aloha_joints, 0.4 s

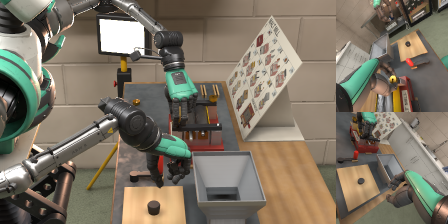R joints -24 82 41 132 88 -63 3, 415 -269 203, 0 0 -100, 82 57 0, 18, tips 15 31 124, 23 63 125, 6 64 125, -10 40 66, -21 39 60. L joints 109 55 -105 115 103 -45 -18, 452 72 148, 0 -1 -100, -29 96 -1, 17, tips 14 -31 124, 23 -62 125, 6 -63 125, -10 -42 56, -22 -41 51. Torso joints 214. Base. Camera 385 -1152 858, 3 87 -49, 100 -4 0
[1.896, 0.954, -1.836, 2.015, 1.797, -0.781, -0.322, 0.18, 0.014, -0.031, 0.124, 0.023, -0.062, 0.125, 0.006, -0.063, 0.125, -0.010, -0.042, 0.056, -0.022, -0.041, 0.051, -0.418, 1.429, 0.719, 2.306, 1.544, -1.108, 0.053, 0.19, 0.015, 0.031, 0.124, 0.023, 0.063, 0.125, 0.006, 0.064, 0.125, -0.010, 0.040, 0.066, -0.021, 0.039, 0.060, 0.214, 0.000, 0.000, 0.000]

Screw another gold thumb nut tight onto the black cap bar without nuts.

[1.730, 0.731, -1.641, 1.640, 2.194, -1.287, -1.329, 0.02, 0.016, -0.051, 0.117, 0.022, -0.053, 0.122, 0.005, -0.051, 0.120, -0.010, -0.043, 0.056, -0.021, -0.041, 0.052, -0.418, 1.426, 0.721, 2.306, 1.545, -1.110, 0.050, 0.19, 0.015, 0.031, 0.124, 0.023, 0.063, 0.125, 0.006, 0.064, 0.125, -0.010, 0.040, 0.066, -0.022, 0.039, 0.060, 0.214, 0.000, 0.000, 0.000]
